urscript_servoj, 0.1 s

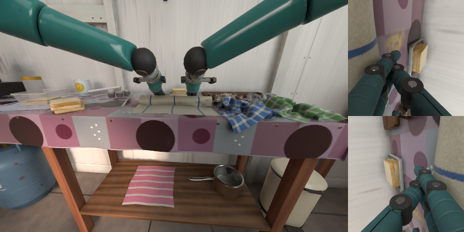R joints 119 35 -103 80 28 -60 -75, 751 -18 865, 90 0 -44, -44 -2 -90, 0, tips 0 23 143, 12 21 157, -12 18 157. L joints 106 53 -88 91 -161 57 95, 750 128 865, 90 -1 -44, 44 -1 90, 0, tips 0 -22 143, 12 -16 156, -12 -17 157. Torso joints 376. Base. Head 6 20. Camera 186 9 939, 93 9 -34, 10 -100 0
servoj([2.0775, 0.6049, -1.8032, 1.3975, 0.4802, -1.0437, -1.3068]) # right
rq_move(255) # right
set_thumb([0.000, 0.023, 0.143]) # right
set_index([0.012, 0.021, 0.157]) # right
set_middle([-0.012, 0.018, 0.157]) # right
servoj([1.8481, 0.9201, -1.5412, 1.5958, -2.8107, 1.0014, 1.6533]) # left
rq_move(255) # left
set_thumb([0.000, -0.022, 0.143]) # left
set_index([0.012, -0.016, 0.156]) # left
set_middle([-0.012, -0.017, 0.157]) # left
set_torso([0.376])
set_base([0.000, 0.000, 0.0000])
set_head([0.0985, 0.3523])

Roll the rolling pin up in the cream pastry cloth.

servoj([2.0805, 0.6167, -1.8020, 1.4391, 0.4715, -1.0707, -1.2928]) # right
set_thumb([0.000, 0.037, 0.132]) # right
set_index([0.012, 0.006, 0.155]) # right
set_middle([-0.012, 0.010, 0.156]) # right
servoj([1.8412, 0.9336, -1.5367, 1.6351, -2.8241, 1.0267, 1.6648]) # left
set_thumb([0.000, -0.035, 0.135]) # left
set_index([0.012, 0.007, 0.150]) # left
set_middle([-0.012, -0.012, 0.156]) # left
set_base([0.000, 0.000, 0.0001])
set_head([0.1003, 0.3513])
